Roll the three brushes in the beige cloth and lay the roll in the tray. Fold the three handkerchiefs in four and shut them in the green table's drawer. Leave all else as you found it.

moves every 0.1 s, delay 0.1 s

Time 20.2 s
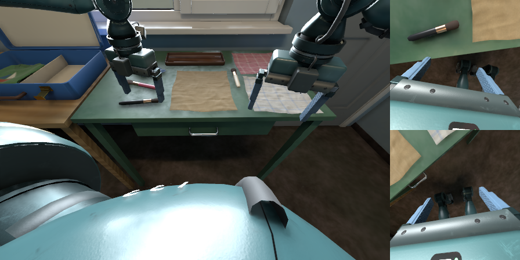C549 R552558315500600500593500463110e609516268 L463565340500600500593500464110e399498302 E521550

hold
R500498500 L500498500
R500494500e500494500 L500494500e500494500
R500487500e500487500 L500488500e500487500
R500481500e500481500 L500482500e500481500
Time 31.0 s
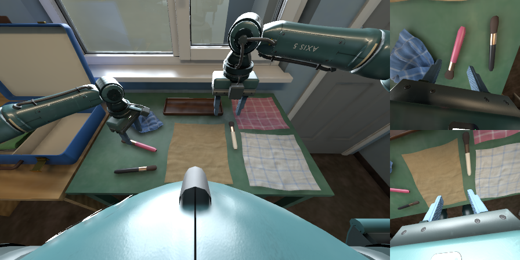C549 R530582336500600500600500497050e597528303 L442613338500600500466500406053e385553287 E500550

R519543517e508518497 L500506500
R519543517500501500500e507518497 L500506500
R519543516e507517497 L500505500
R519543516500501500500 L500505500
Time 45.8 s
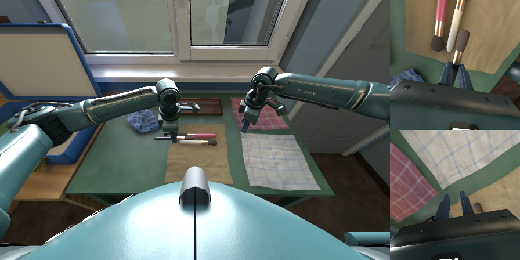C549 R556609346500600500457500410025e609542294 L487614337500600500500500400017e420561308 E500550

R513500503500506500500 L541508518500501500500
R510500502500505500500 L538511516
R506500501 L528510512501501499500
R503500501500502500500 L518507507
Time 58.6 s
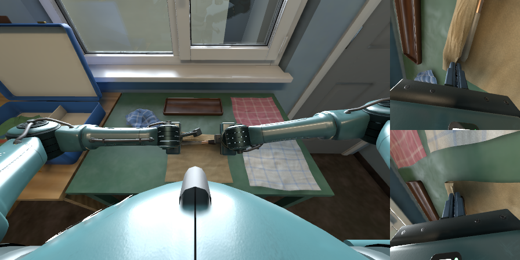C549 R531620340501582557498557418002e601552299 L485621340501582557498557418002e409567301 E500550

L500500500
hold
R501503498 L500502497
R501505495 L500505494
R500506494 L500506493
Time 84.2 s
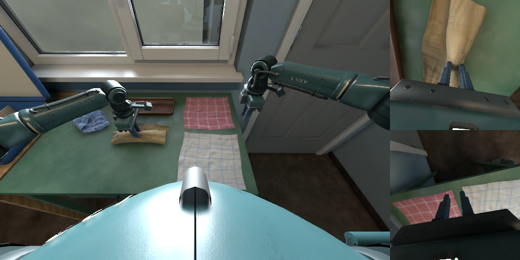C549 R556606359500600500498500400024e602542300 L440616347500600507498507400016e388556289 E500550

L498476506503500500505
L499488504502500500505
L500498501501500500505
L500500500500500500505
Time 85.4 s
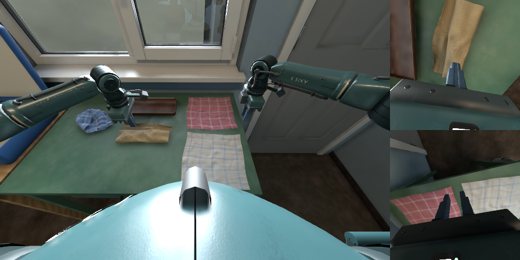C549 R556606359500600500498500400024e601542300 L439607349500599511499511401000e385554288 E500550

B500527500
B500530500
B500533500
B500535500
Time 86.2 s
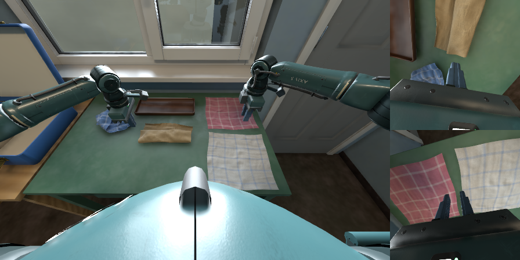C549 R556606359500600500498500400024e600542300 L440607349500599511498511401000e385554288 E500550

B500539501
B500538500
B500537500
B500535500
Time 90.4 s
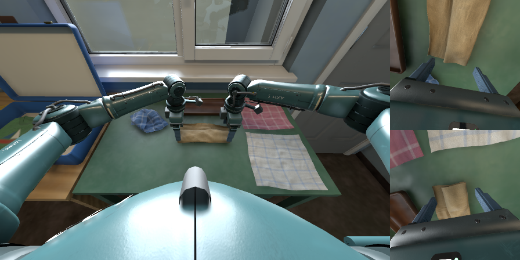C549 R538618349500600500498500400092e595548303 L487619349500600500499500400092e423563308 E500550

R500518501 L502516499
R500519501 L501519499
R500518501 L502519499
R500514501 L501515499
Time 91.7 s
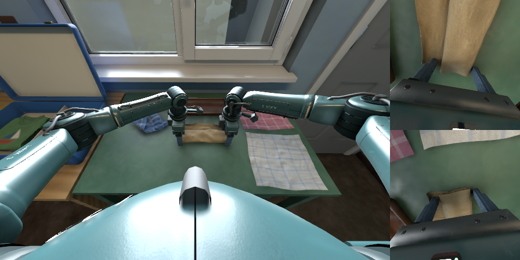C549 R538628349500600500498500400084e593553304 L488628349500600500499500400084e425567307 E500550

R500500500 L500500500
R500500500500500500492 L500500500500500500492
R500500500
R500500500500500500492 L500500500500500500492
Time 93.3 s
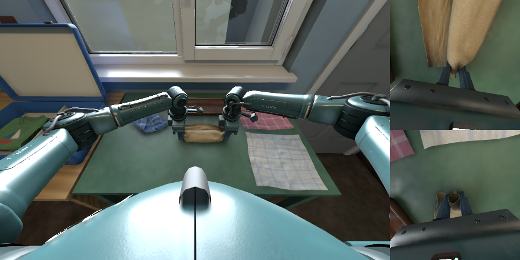C549 R538628349500600500498500400021e593553304 L488628349500600500499500400021e425567307 E500550

hold
R500501500500500500494 L500500500500500500494
hold
hold
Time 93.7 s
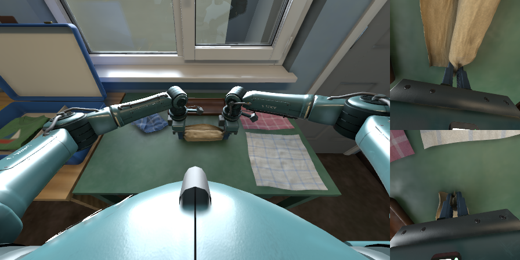C549 R538628350500600500498500400010e593553304 L488628349500600500499500400010e425567307 E500550

hold
R500500500500500500496 L500500501500500500496
L501500501
R499501501
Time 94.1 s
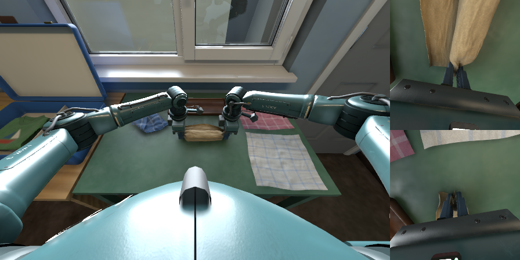C549 R538628349500600500498500400010e593553304 L488628349500600500499500400009e425567307 E500550

hold
L501501501
R499500500
R499500501
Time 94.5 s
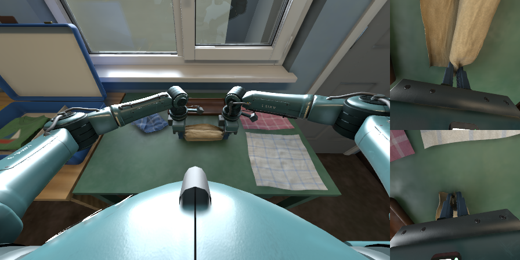C549 R538628350500600500498500400010e593553304 L488628349500600500499500400009e425567307 E500550

L501500500
R498501501 L501500501
hold
hold
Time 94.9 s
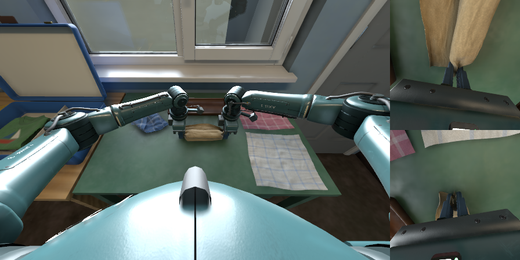C549 R537628350500600500498500400010e593553304 L488628350500600500499500400009e426567307 E500550

hold
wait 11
R499498500 L501498500
R499495500 L501495500
R499491501 L501491501
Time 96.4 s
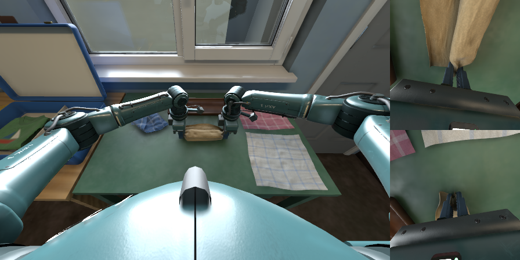C549 R537627350500600500498500400010e593553304 L488628350500600500499500400009e425567307 E500550

R500487502501500500500 L500487502501500500500
R500485503 L499484503502500500500
R499484504502500501500 L499484504502500500500
R499484505502500501500 L499485505502500500500
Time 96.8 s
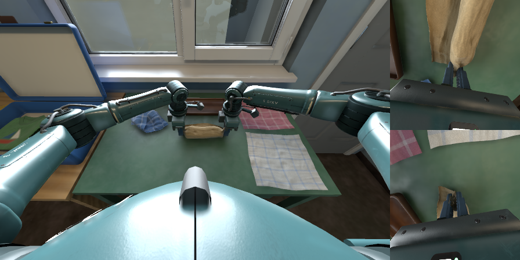C549 R537621351500600502498502400010e594550304 L488622351500600502499502400009e424564308 E500550

R500485506503500500500 L499484506502500500497
R499485507503500500500 L499485507503500500500
R498486508503500500500 L498486508504500500497
R498487509503500500500 L498487509504500500497
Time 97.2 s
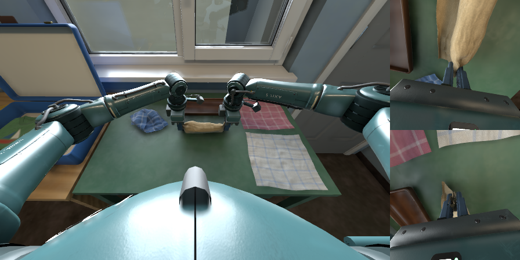C549 R537615354500600506498506400010e594547304 L487616354500600506498506400009e424561309 E500550

R498488509504500500500 L498488509503500500497
R498491508503500500500 L499491507502500500497
R499495505502500500500 L499495505502500500497
R499498502 L500498503501500500497
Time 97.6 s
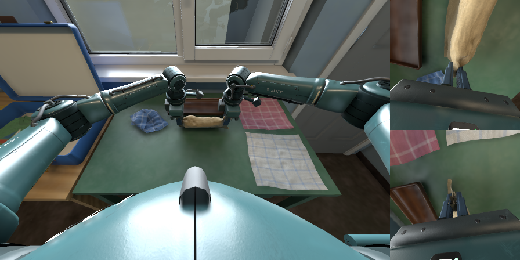C549 R536611357500599510498510401010e593546305 L487612357500599510499510401009e423559310 E500550

R500499501 L500499501e499496501
L500499500500500499497
hold
L500500500500500500497
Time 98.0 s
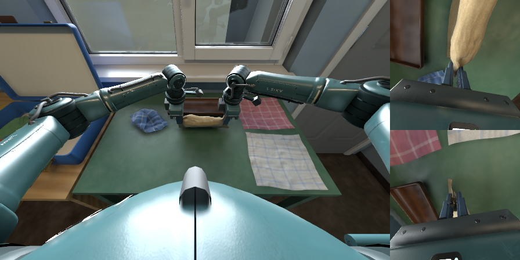C549 R536611357500599510498510401010e594545305 L487611357500599510499510401009e423558310 E500550

L501500500500500500497
hold
R499500503501500500500 L499501503501500500500
R498501508502500500500 L498501508503500500500
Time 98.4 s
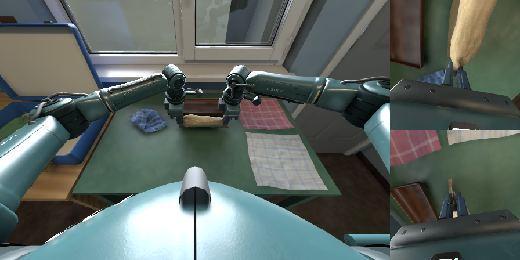C549 R536611358500599511498511401010e593545305 L487611357500599511499511401009e423558310 E500550

R497502516505500500500 L497501516505500500500
R496502522507500500500 L496502522506500500500
R496503526508500500500 L496503526507500500500
R495503527508500500500 L495503527508500500497
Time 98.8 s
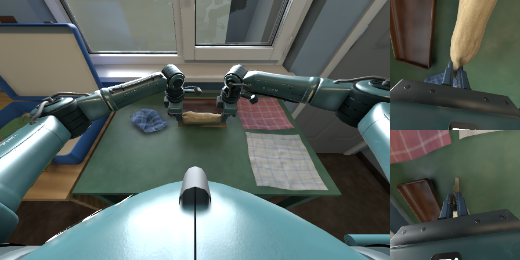C549 R535612366500598519498519402010e590546307 L485612366500598519499519402009e424558310 E500550

R496504527508500500500 L495503528509500500500
R495504527509500500500 L496504527509500500497
R496505527509500500500 L496505527509500500497
R496505527509500500500 L496506527509500500497
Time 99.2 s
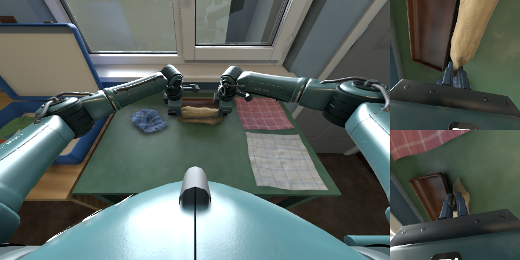C549 R533614378501595531498531405010e585548309 L484614377500595531499531405009e426559311 E500550

R496506527509500501500 L496506527509500500497
R496506527509500501500 L496506527509500500497
R496506527509500500500 L496506527509500500500
R497506527509500500500 L497506526509500500497
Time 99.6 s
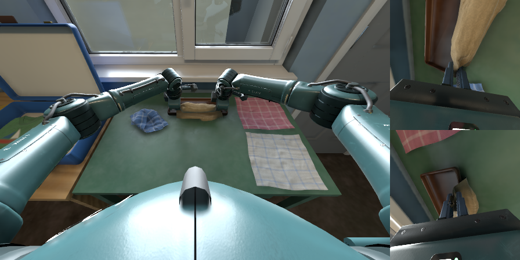C549 R532616389500591542498542409010e579551310 L482617389501591542499542409009e430560311 E500550

R498508526509500500500 L498507526509500500497
R499510525508500500500 L498508525509500500497
R499512522507500500500 L499511523508500500497
R499513519507500500500 L500513519507500500500
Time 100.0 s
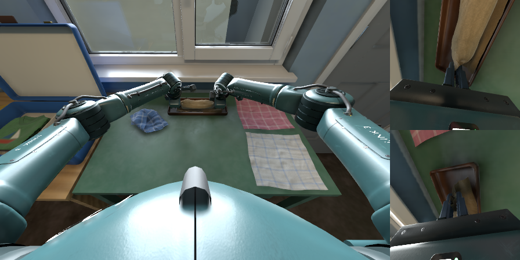C549 R531620400501585552498552415010e572554311 L482621399501585553499553415005e436562311 E500550

R500512513506500500500 L500511513505501500500
R500508507504500500500 L500508507504501500500
L500504503
hold
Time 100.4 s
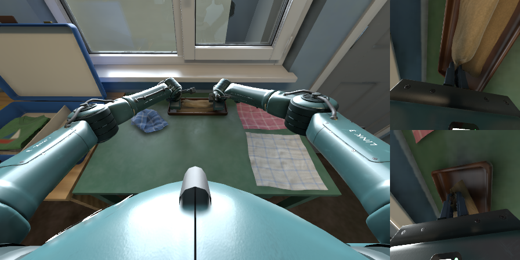C549 R531624403501582557499557418009e569557311 L482624403501582558498558418005e439564311 E500550

hold
hold
hold
R500501500500500500521 L500501500500499500524
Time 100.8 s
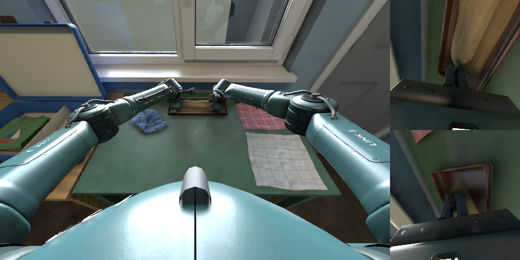C549 R531624403501582557499557418009e569557311 L482625403501582557499557418005e439564311 E500550

L500501499
R500501499 L499502499
R501503498
L499503499
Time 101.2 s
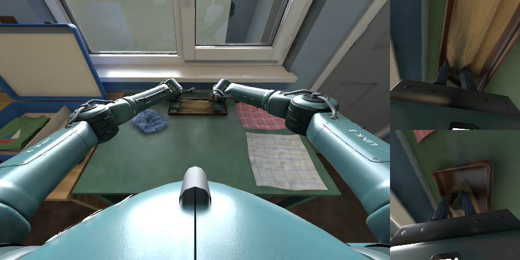C549 R531623403501581558499558419030e569557311 L482624403501582558499558418028e439564311 E500550

hold
hold
hold
R504502497 L497501497
R507498494 L494496495e486495500
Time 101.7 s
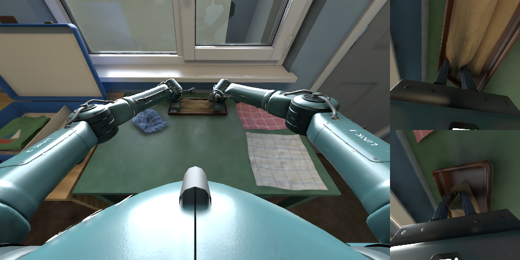C549 R531623403501582558499558418030e570557311 L482624403501582558499558418028e438564311 E500550

R510489491499500500500 L490488491499500501500
R511479488499500500500 L489479488498500500500
R510473485497500500500 L490474484497500500500
R508473483495500500500 L492473483495500500500
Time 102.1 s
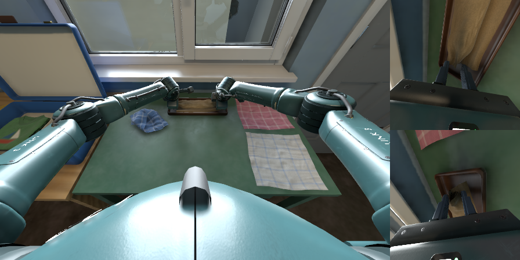C549 R535617399501582557499557418030e579552310 L478618398500583556499556417029e428560310 E500550

R507475480493500500500e518481498 L491475481493500500500
R507478477491500500500e518481496 L489478478491500499500
R506481472489500500500 L486482475489500499500
R505485469487500500500 L485485474487500500500
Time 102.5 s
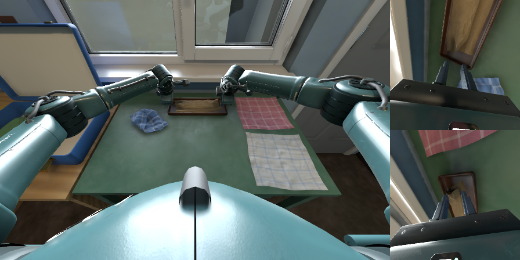C549 R538607390501588548498548412030e587544308 L473608390501588548499548412029e419555309 E500550

R505488468486500500500 L484488474486500500500
R504492469486500500500 L484491475487501500500
R502495476489499500500 L487495480489500500500
R501498484493500500500 L492498487492500500500
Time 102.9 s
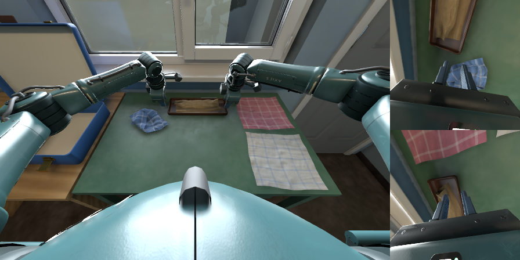C549 R540602377500595530498530405030e591541306 L466603379500595531498531405029e413553308 E500550

R501500492496500500500 L496500494
hold
hold
hold
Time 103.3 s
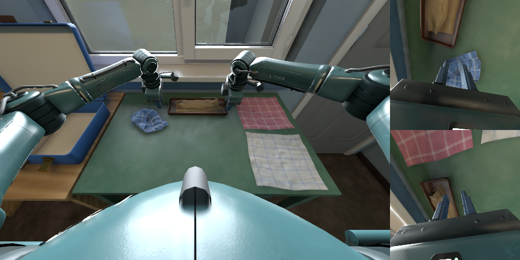C549 R540602374500597526499526403030e592541306 L465603377500597526498526403029e413553308 E500550

hold
hold
R499501500
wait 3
B500502500
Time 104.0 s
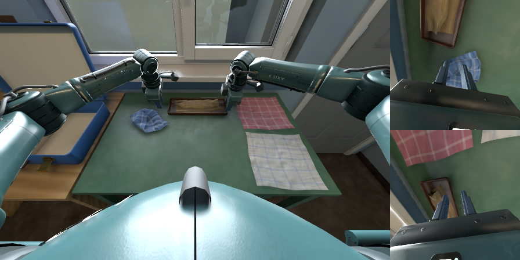C549 R540602374500597526499526403030e591541306 L465603377500597526498526403029e413553308 E500550

B500507500
B500513500
B500520500
B500525500
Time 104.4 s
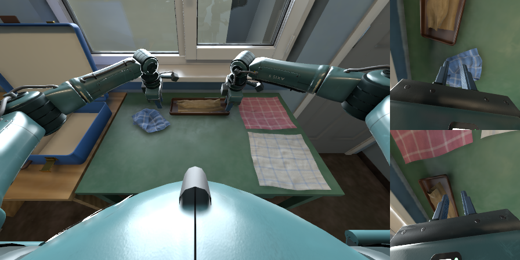C549 R539602374500597526499526403030e591541306 L465603377500597526498526403029e412553308 E500550

B500530500
B500533500
B500535501
B500535501
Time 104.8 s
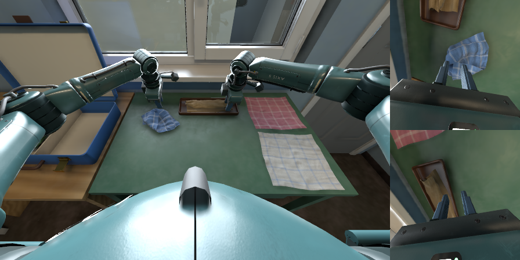C549 R540602374500597526499526403030e591541306 L465603377500597526498526403029e413553308 E500550

B500534500
B500531500
B500527500
B500522500
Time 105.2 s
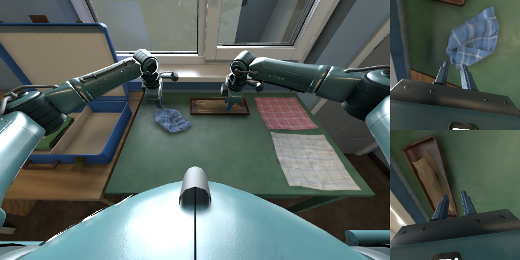C549 R540602374500597526499526403030e592541306 L465603377500597526498526403029e413553308 E500550

B500516500
B500508500
hold
hold
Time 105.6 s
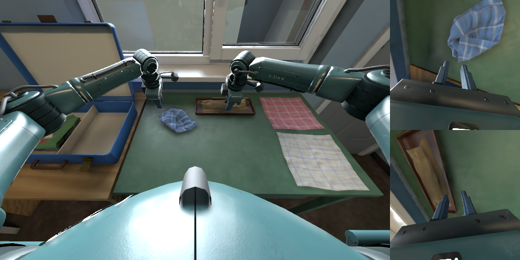C549 R540602374500597526499526403030e592541306 L465603377500597526498526403029e413553308 E500550

hold
hold
hold
hold
R500501505502500500492
